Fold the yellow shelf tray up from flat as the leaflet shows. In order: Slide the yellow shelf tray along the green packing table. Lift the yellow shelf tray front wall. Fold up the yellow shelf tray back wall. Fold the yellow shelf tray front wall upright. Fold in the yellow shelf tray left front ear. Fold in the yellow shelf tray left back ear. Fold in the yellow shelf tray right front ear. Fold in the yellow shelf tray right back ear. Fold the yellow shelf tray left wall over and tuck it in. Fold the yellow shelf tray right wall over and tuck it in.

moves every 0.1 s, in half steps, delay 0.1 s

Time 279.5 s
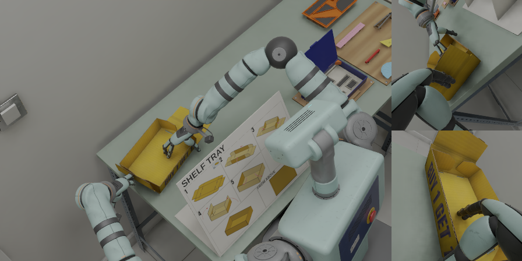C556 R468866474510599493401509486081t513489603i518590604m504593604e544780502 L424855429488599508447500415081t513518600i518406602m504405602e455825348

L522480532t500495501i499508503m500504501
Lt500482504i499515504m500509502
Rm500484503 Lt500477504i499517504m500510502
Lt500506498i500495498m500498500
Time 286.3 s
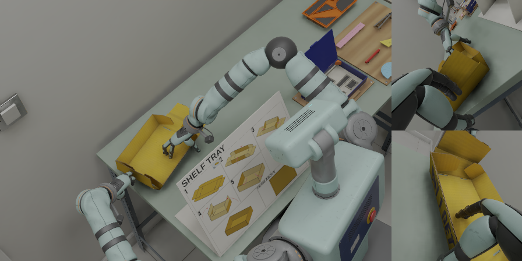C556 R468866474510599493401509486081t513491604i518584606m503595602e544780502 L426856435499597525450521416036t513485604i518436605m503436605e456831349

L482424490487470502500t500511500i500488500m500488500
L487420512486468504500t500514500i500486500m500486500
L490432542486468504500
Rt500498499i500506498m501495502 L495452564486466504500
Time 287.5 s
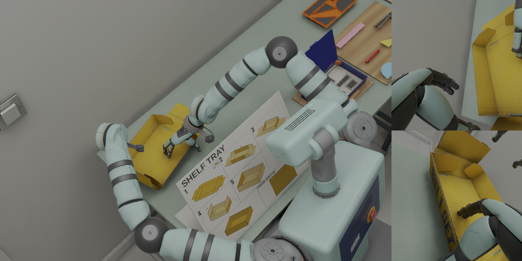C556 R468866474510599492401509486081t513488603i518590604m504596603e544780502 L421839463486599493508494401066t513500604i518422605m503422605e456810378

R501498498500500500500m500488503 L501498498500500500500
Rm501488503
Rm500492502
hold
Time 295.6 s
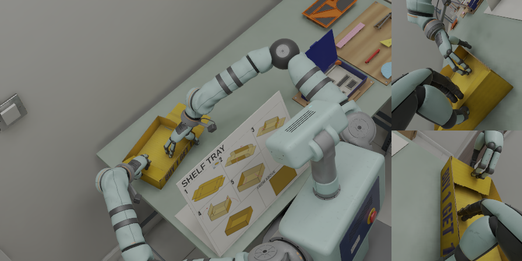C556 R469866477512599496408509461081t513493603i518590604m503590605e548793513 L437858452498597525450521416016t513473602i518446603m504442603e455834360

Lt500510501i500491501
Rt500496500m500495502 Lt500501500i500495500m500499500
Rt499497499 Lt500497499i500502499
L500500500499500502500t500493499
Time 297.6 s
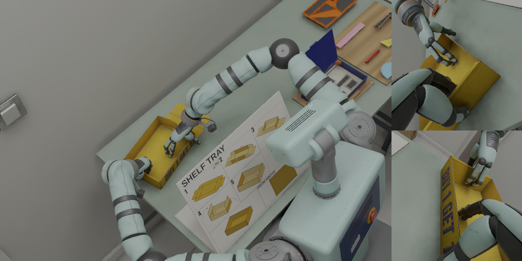C556 R469866478512599495408509461081t513489603i518590604m504591604e548793512 L436865452488599507449500414015t513471603i518443605m503443604e455830364

Rm499494503 L497500495t501493498i500511497m500504499
Lt501492498i500511497m500504499
Lt501491498i500512497m500505499
Rt499500499m499493503 L497502497t501491497i499513496
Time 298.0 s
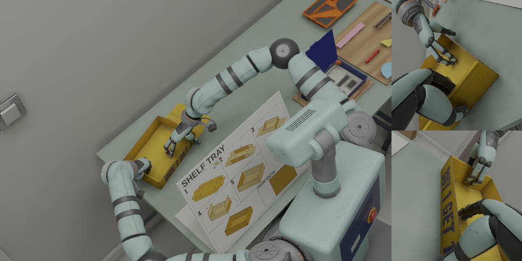C556 R469866478512599495409509461081t513489603i518590604m504591604e548793512 L436865451488599507449500414013t513469603i518444605m503444604e455830363

Lt501490496i499514496
Lt502489495m500505498
Rt501499500m499492503 Lt502488495i500515495m501506498
Lt502487495
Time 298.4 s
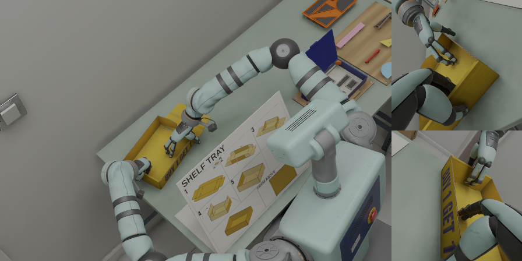C556 R469866478512599495409509461081t512489602i518590604m504592605e548793513 L436865451488599508449500414012t513469603i517444605m503444604e455830363

Li499516495
Lt502486494i499517494m500506498
Lt501488495i499514495m500505498
L498500499t501495499i500505499m500502500
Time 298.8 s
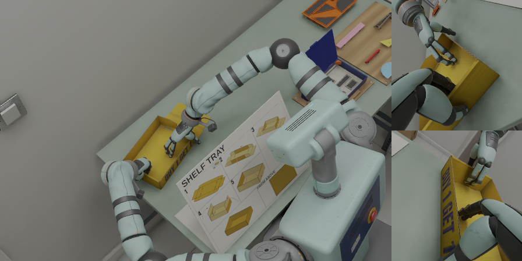C556 R469866478512599495409509461081t513488603i518590604m503591605e548793513 L436865451488599508449500414011t513469603i518445605m504445604e455830363

L500498503t500501500i500499500m500499500
Rm499492502 L500498503499500502500t500501500i500498500m500498500
Lt500502500i500497500m500497500
hold
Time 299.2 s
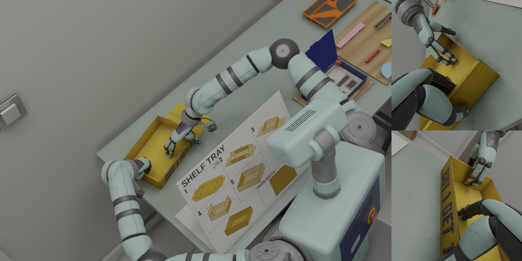C556 R469866477512599495409509461081t513488603i518590604m503590605e548793513 L436865452488599507449500414015t513471603i518443605m504443604e455830364

Lm500498500
Li501499500
Rm500493503
L500500500t500500501i499500500m500503501
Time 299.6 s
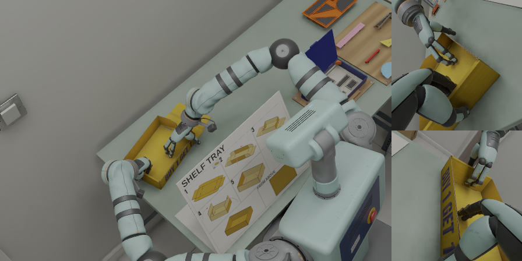C556 R469866477512599495409509461081t513488603i518590604m503590604e548793512 L436864452488599507449500414018t513472603i518441605m504441604e455830364

L498500499i499500500
Rt499501500 L498502496m500499501
Lt500498501
L497500497
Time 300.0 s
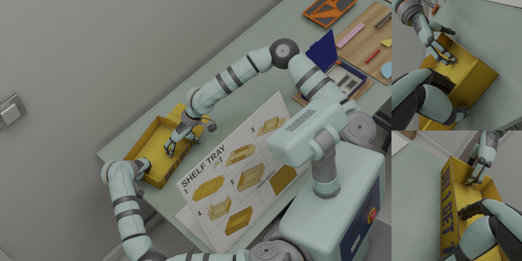C556 R469866478512599495409509461081t513489603i518590604m503591605e548793512 L436865451488599507449500414018t513472604i518440605m504441606e455830363

L497500497t500497500
Rt500499500 Lt500496500
L498502499t500495500i500501500
hold
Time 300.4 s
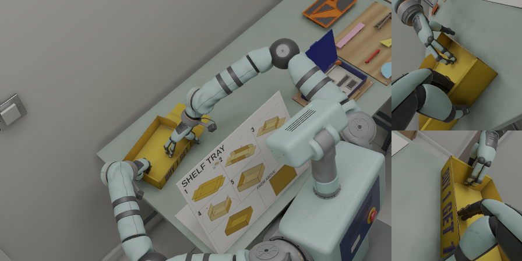C556 R469866478512599495409509461081t512488603i518590604m503591605e548793512 L436865451488599507449500414017t513468605i518439605m504439606e455830363

Lt500496500i500501500
Lt501492497i500507499m500504499
Lt502481490i500515496m500509497
Rt501501501 Lt504471483i499523493m500513496
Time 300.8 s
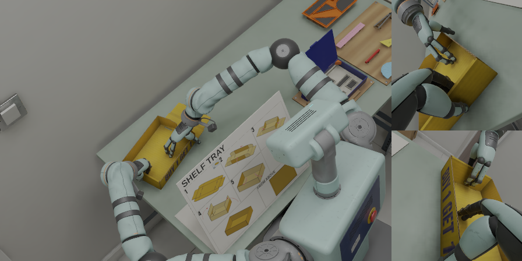C556 R469866478512599495409509461081t512488603i518590604m503591605e548793512 L436865451488599507449500414013t513465605i518439606m504439606e455830363

Lt504471483i499522492m500513495
Lm500511496
Li500517494
L505496507t502484492i500508497m500503499
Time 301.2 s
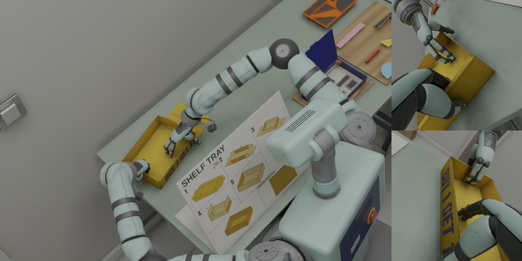C556 R469866477512599495409509461081t514488603i518590604m503590605e548793513 L435865450488599507449500414001t513460602i517447603m504447603e455830363

Rt499501500 L508492512t500498499i500501500m500500501
Rm501494502 L509492513t500501500i499499500m500498500
Rt498501500 L508492512501500498500t500501499i500497500m500497500
Rm501495502 Lt500499499i500496500m500496500
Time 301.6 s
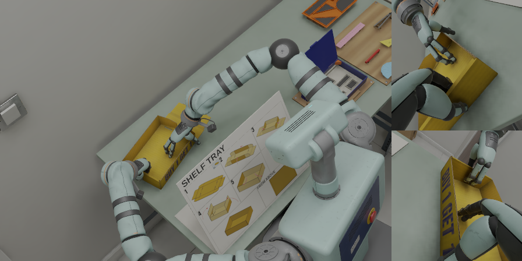C556 R468866477512599495408509461081t514489603i518590604m503589605e548793512 L436865451488599507449500414007t513466604i517448604m503446603e455830363

Lt500498498i500496500m500496500
Rm501495503 Lt500498498
L503498503t499500500i500500502m500502502
Rm501495503 L502498501t500502501i501500502m500502502
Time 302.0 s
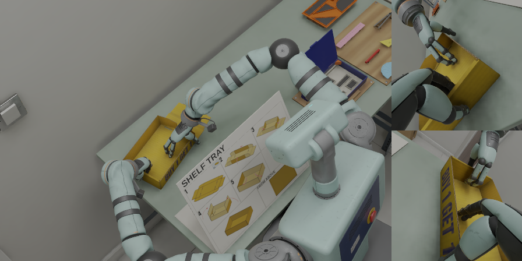C556 R469866478512599495408509461081t512489603i518590604m503590605e548793512 L436865452488599507449500414015t513470604i517443604m503442603e455830364

L500498500
Rt500499500m500495502 L498500499t500501500i500504500m500505500
L498500496i500506500m500505500
Lm500505500
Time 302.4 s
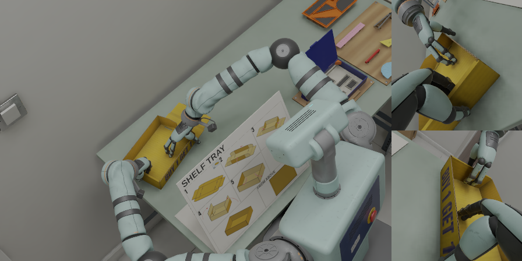C556 R469866478512599495408509461081t512488603i518590604m504591605e548793512 L436865452488599507449500414014t513472605i518445605m503446605e455830364

L498500499i500505500m500505500
Rt501501500 Li500506500m500505500
L500500500i500506500m500505500
Li500506500m500500499
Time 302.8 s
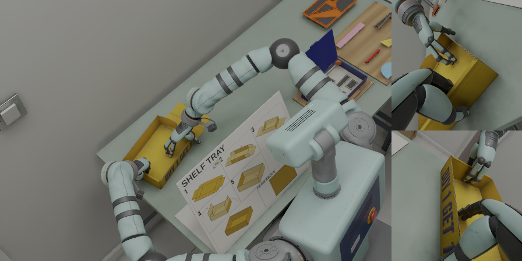C556 R469866478512599495408509461081t513488603i518590604m504591605e548793513 L436865451488599507449500414009t513472605i518450606m503451606e455830363

Lt500494498i500504498m500502498
Lt502483494i499511495m500506497
Lt503474488i498518491m500510496
Lt504472485i498521489m501511495
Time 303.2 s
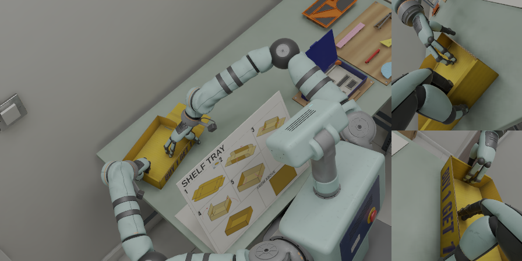C556 R469866478512599495408509461081t513489603i518590604m504591605e548793513 L436865451488599507449500414002t513468603i518453605m503453605e455830363

Lt504474486
Lt504473486i497521489m501511495
hold
hold
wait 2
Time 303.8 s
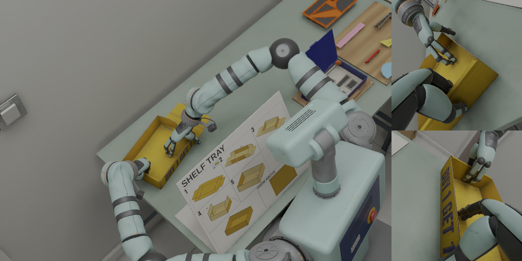C556 R469866478512599495408509461081t513489603i518590604m503591605e548793513 L436865451488599507449500414000t513466603i518454605m503453605e455830363

Rm499495503
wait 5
Lt503474486m501512494
Rm499495502
hold
hold
hold
hold
Rm500495502
hold
hold
hold
Lt503477488i499519490m500511494
Lt501489496i499509497m500505498
Lt500501500i501500500m501500500
Li501499500m501499500
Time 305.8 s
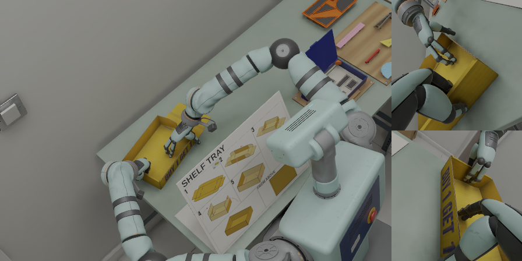C556 R469866478512599495409509461081t513489603i518590604m504591605e548793513 L436865451488599507449500414001t512467603i517454605m502453605e455831363

Lt500501500i500498500m501498500
Lt500502500m500498500
Lt500504500i500497500m500496500
Lt500509500i500492499m500492499
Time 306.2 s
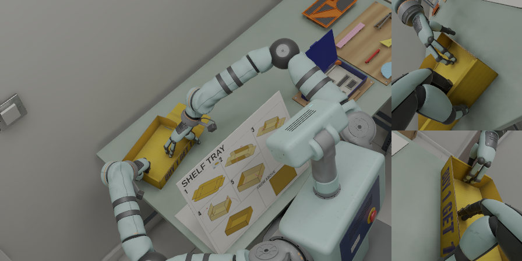C556 R469866478512599495409509461081t513489603i518590604m503591604e548793513 L436865451488599507449500414006t513469603i517450606m504450606e455830363

Lt500508501i500491499
Li500494499m500496500
Li500498500
L499496502501500493500
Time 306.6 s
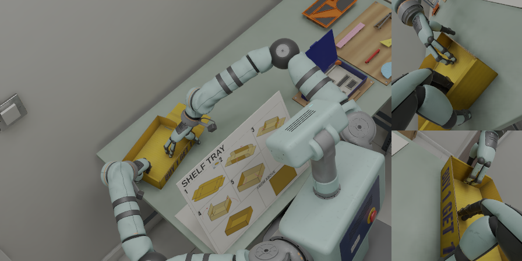C556 R469866478512599495408509461081t513489603i518590604m503591604e548793513 L436865451488599507449500414022t512477604i518442605m504443605e455830363

L499492502505500485500
L499488502507498482500i500501500
L497488500506498481500
L498492499503500487500
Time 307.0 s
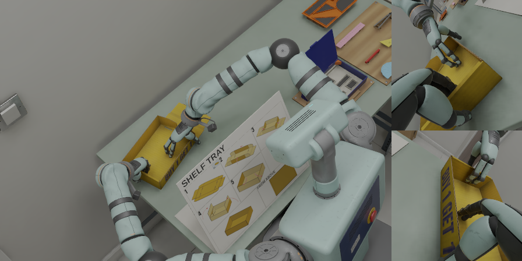C556 R469866478512599495408509461081t513489603i518590604m503591604e548793513 L436863451499599511450509414022t512478604i518443605m504443605e455831364

L500496500502500494500
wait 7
Rm499496503
hold
hold
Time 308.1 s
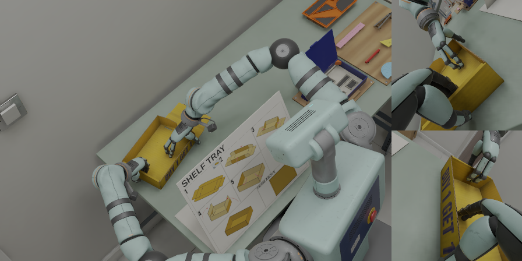C556 R469866478512599495409509461081t513489603i518590604m503591605e548793513 L436863451503599512451512414022t512478604i518443605m504443605e455831364

hold
hold
Rm500496502
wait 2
L502474504
Rt499500500 L502450504
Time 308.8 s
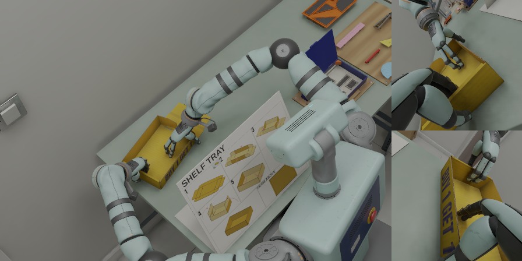C556 R469866478512599495408509461081t513489603i518590604m503591605e548793513 L436862451503599512451512414022t512478604i518443605m504443605e455831364

L502450501
L498462496
Rm500496502 L492482485
L488502474
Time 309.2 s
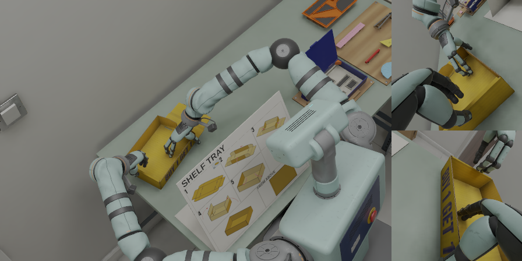C556 R469866478512599495408509461081t513488603i518590604m503591605e548793513 L436852451503599512451512414022t512478604i518443605m504443605e454826365

L492512482500502500500
L497516495
L502516501
L503514503
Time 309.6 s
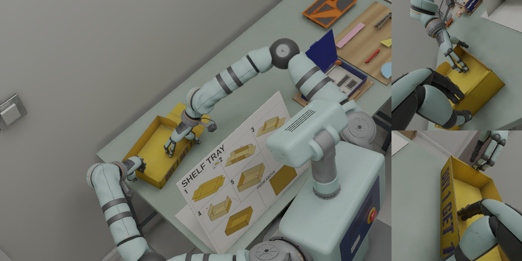C556 R469866478512599495408509461081t513488603i518590604m503591605e548793513 L434855448503599513450512414022t512478604i518443605m504444605e454828362

hold
L500512500
Lm500498502
Li500499501
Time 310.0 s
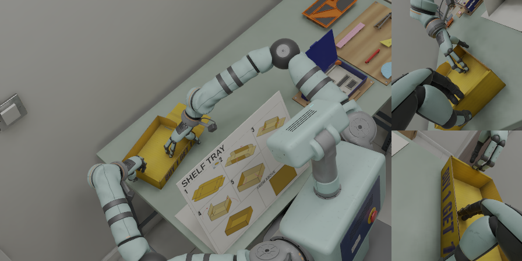C556 R469866478512599495408509461081t512488603i518590604m503591605e548793512 L435855448503599513450513414021t512478604i517444605m503445604e454828362

hold
Lm500497502
Li501499501
R506516500t500501501i500499501m501494503 Lm500497503
R507502498t500495498i500505497m501500500
R511482496t500490495i500512493m501507496
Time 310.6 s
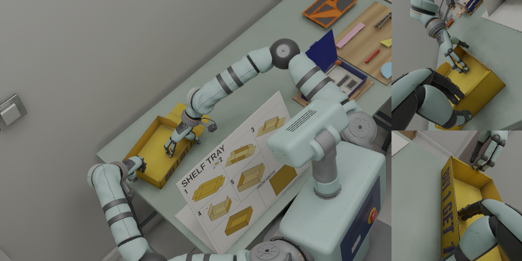C556 R469866478512599495408509461081t512488603i518590604m503591605e548793512 L435855448503599513450513414021t512478604i518444606m503444604e454828362

R515454492t500486491i500516489m501513490 Li500498500m500496503
R517428493503498497500t498484488i500516488m500516488e518458494 Le500504506
R519420514504492501500t500489490e532464506 Lm500495503
R522426542505486504500i500506495m500508494e538484520 Li500498500
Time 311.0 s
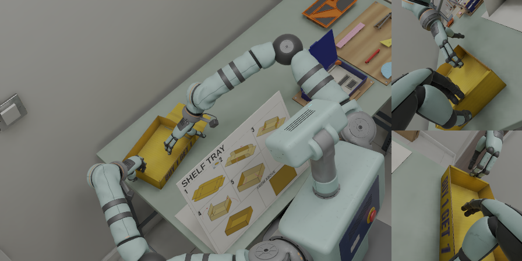C556 R472857477515599497409513460081t512475595i518604595m504603597e551787512 L434855448503599513450513414021t512478604i518444606m504445605e454828362

R523452565505480507500t501498497e542506531
R524480579506476511500
R526494589506478511500 Lm500495503
R527498592506480508500 Li500501500
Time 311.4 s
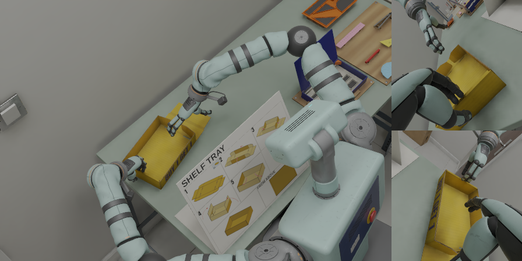C556 R477846490509600503415509448081t513469589i518610590m504610591e561786519 L434855448503599514450513414022t512478604i518442605m504444605e454828362

R528500593506480508500
R528500593506480508500e530524521
R525500593508480509500 L500514497m499494503
R523500589508480509500 L498514496
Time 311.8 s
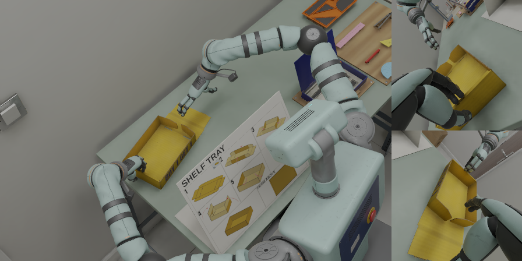C556 R483846511501600508424506435081t513469589i518610590m504610591e571793525 L434855448503599514450513414021t512478604i518443606m504444605e454828362

R526508586506480508500e514538515 L497514495m499494503
R524520582508482507500e511552515 L495514493
R521546568509482508500e504558514 L495514493
R514570551508480509500e502564510 L497514492i500501500
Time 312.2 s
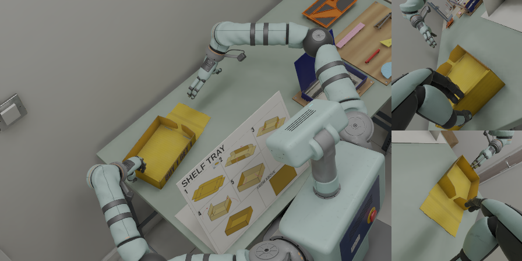C556 R488848531492599513434504425081t513469589i518610590m504610591e575801529 L434855447503599514450513415023t512478604i518443606m503442605e454828361

R502584528508480509500e489570506 L497514492
R492586509506480508500e484562500 L495514493i500502499
R492554501505488507500
R497516497 Li500503499m500497503
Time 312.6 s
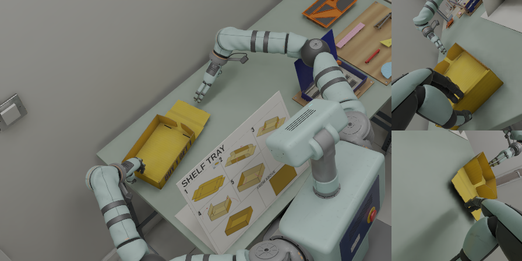C556 R489866539483597515447504416081t513469589i518610590m504610591e575815530 L434855446503599514450513415023t512478604i518442606m503442605e454828360

hold
hold
hold
hold
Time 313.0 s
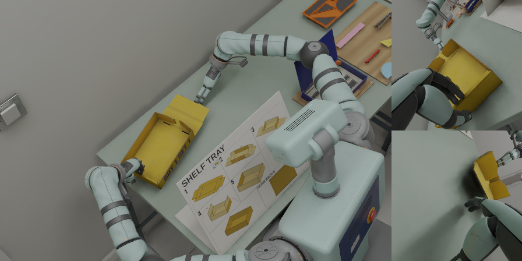C556 R489868538481597516448504415081t513469589i518610590m504610591e575816530 L433855446503599514450513414020t512478604i518445605m503445605e454828360

Li499500501m500493504
R500498497 Li499499501m500492504
hold
Li500499500m500492503
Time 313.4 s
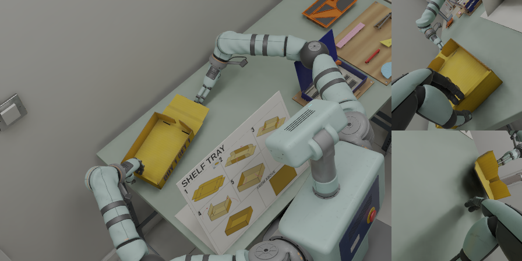C556 R488868538481597516448504415081t513469589i518610590m504610591e575816530 L433855446503599513450513414020t512478604i517445605m504445605e454828360

Li500499500m500492503
Lm499492503
Li500499500m499492503
R495500493
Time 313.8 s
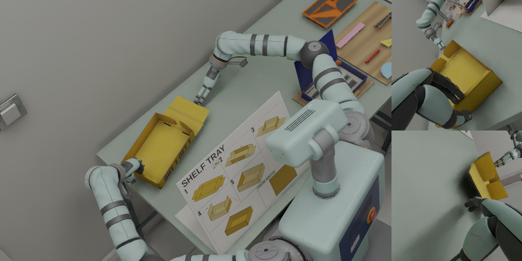C556 R488868538481597516448504415081t513469589i518610590m504610591e575816530 L433855446503599514450513414022t512478604i517443605m504443605e454828360

R489506480498500499500 Li501500500
R482510469497500497500
R479508463 Li501502500
R482504466 L501514498m500495503
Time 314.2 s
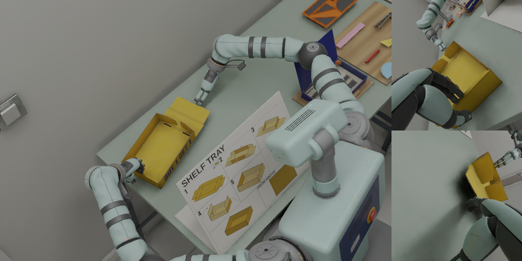C556 R486869535482597515448504415081t513469589i518610590m504610591e573817530 L433855446503599514450513414023t512478604i518442606m503442605e454828360

R489500480m499501499 L502514501i500504499
R492498488 L503514503i500505499m500498503
R497498492 L506514505i500503499
R498498496 L508514507i500502499m500494503
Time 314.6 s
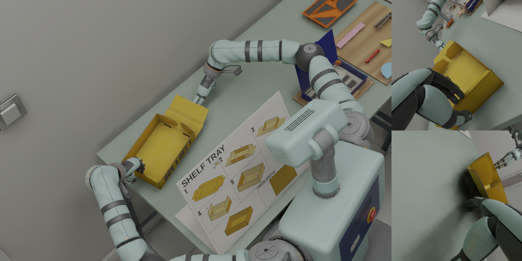C556 R483870530482597515448504415081t513469589i518610590m503611591e571817529 L434855447503599514450513414021t512478604i518443605m503444605e454828361

R498496496 L508514507
R497488492 L506514505m500491504
R493476486 Li499499501m500489504
R492472485 Li499498501m500488505
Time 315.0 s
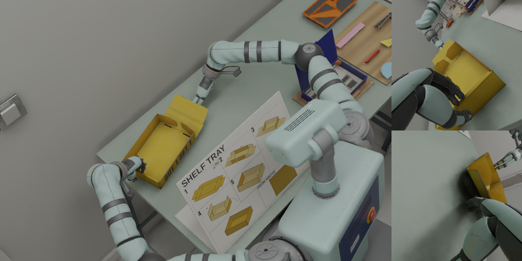C556 R483869529482597515448504415081t513469589i518610590m503611591e571817529 L434855448503599513450513414018t512478604i518446604m504448604e454828362

R495482490 L503512500i499498501m500486505
Rm501501499 Lm500485506
Li500499500m500483506
Lm500482506
